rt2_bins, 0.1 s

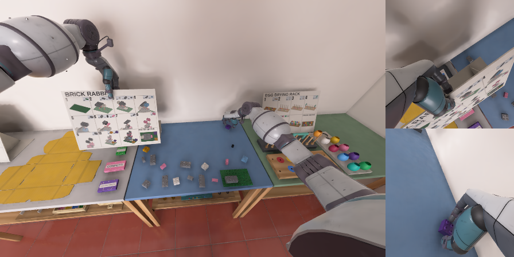R 797 -535 27, 9 -16 -98, 87 50 0, 24, tips 21 27 153, 22 89 155, 9 54 86. L 849 162 384, -58 14 -80, -78 19 60, 0, tips 21 -49 152, 30 -67 153, 5 -65 154. Base. Camera 169 -27 712, 69 -23 -69, -32 -95 0

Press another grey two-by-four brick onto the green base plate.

0 128 128 132 128 128 128 204 128 128 128 128 128 128 128 128 127 128 128 128 128 128 128 254 128 128 128 128 128 128 128 128 128 128 128 128
